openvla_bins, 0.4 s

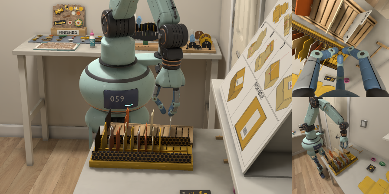R 75 44 1559, -4 93 36, 100 6 -6, 13, tips 0 -15 146, 12 7 146, -13 7 147. Base. Camera 689, 1 -94 -33

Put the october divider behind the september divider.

142 107 189 122 131 134 23 128 128 128 128 128 128 128 128 128 128 128 128
